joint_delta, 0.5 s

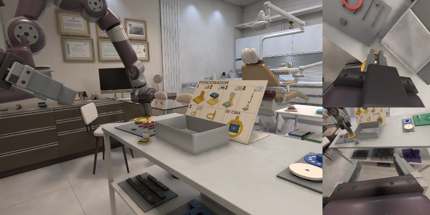R joints 14 -9 64 118 -80 -59 -170, 337 -64 291, 40 77 -50, 87 -48 -4, 94. L joints 42 20 70 63 -56 14 86, 356 513 130, 10 36 -93, 97 -26 0, 13. Torso joints 827. Base. Camera 597 -380 320, -19 97 -17, 98 18 -4

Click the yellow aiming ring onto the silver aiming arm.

R500501501499500500499500 L500504498498502500499487 B500500500
